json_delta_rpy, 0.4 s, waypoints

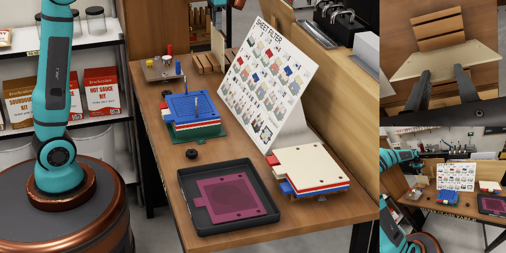R 735 24 171, 0 0 -100, 18 98 0, 35. Camera -73 -1692 897, 31 79 -52, 92 -39 -4

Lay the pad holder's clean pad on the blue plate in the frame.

{"arm": {"position": {"x": 0.5, "y": 0.4, "z": 29.1}, "rotation": {"roll": 0.0, "pitch": -0.1, "yaw": 0.0}, "grip": 0.00}}
